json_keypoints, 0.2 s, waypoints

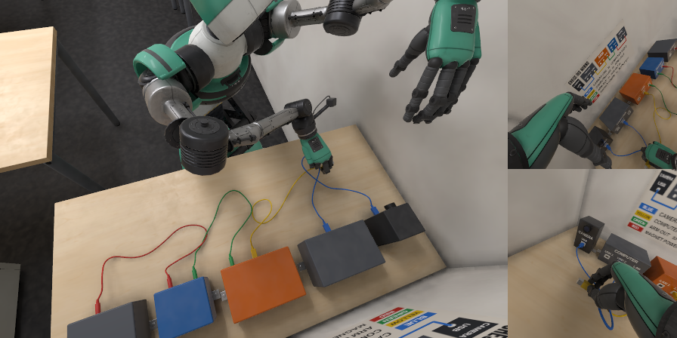R 541 25 831, 19 24 -95, 91 -40 8, 2, tips 20 57 119, 22 76 128, 4 72 127, -9 33 68, -20 34 62. L 594 -11 1220, 4 -7 -100, -61 79 -8, 96, tips 15 12 123, 21 -106 124, 4 -106 125, -13 -107 122, -28 -104 102. Base. Camera 581 -434 1516, -25 36 -90, 75 66 6
{"right": {"points": [518.2, -4.4, 944.8, 531.4, 29.0, 829.7, 551.5, 20.1, 831.6], "thumb": [20.1, 57.1, 118.7], "index": [22.1, 76.3, 128.4], "middle": [4.1, 71.9, 127.0], "ring": [-9.3, 32.9, 67.9], "little": [-19.6, 33.8, 61.7]}, "left": {"points": [589.4, -2.6, 1339.3, 558.8, 34.6, 1215.1, 630.1, -56.5, 1224.4], "thumb": [15.1, 12.0, 123.1], "index": [21.1, -105.7, 124.2], "middle": [4.0, -106.2, 125.3], "ring": [-12.5, -106.9, 121.5], "little": [-28.1, -104.4, 102.2]}, "base": [0.0, 0.0, 0.000]}

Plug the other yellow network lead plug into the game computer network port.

{"right": {"points": [534.8, -31.8, 958.2, 538.7, 5.7, 843.9, 554.6, -6.2, 842.2], "thumb": [20.7, 74.5, 107.1], "index": [21.2, 57.0, 125.2], "middle": [4.3, 65.5, 125.2], "ring": [-9.5, 32.9, 67.4], "little": [-19.0, 34.0, 61.8]}, "left": {"points": [589.7, -2.8, 1339.2, 559.1, 34.4, 1215.0, 630.3, -56.7, 1224.3]}}
